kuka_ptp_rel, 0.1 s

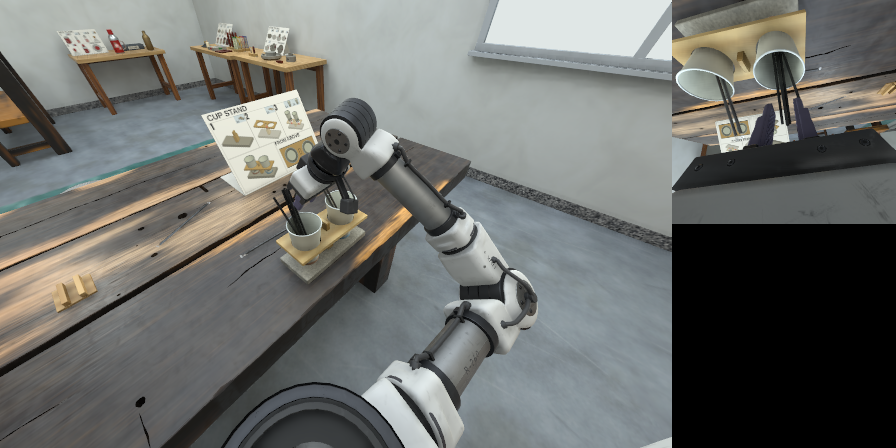R joints 68 79 -52 123 91 -97 15, 683 -41 232, 43 30 -85, -59 80 -2, 27. Torso joints 545. Base. Camera 251 -18 562, 71 -15 -69, -21 -98 0

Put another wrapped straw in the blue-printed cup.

PTP_REL {A1 -0.82, A2 2.05, A3 1.61, A4 0.27, A5 0.03, A6 0.11, A7 -2.55}
